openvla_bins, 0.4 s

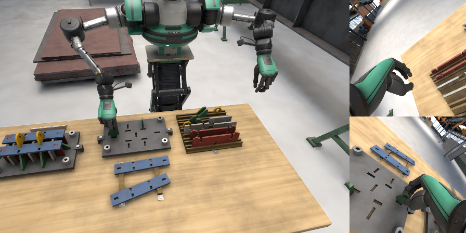R -282 51 967, -4 76 65, 20 64 -74, 3, tips 15 37 124, 24 55 125, 5 54 125, -10 43 56, -22 42 51. L 359 -127 905, -4 73 68, -20 -68 71, 15, tips 15 -32 124, 23 -62 125, 6 -62 125, -10 -40 66, -22 -39 60. Base. Camera 794, 4 -73 -68

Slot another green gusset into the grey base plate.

129 130 131 130 114 129 0 128 128 128 128 128 128 128 128 128 128 128 128 128 128 128 128 128 128 128 128 128 42 128 128 128 128 128 128 128 128 128 128 128 128 128 128 128 128 128 128
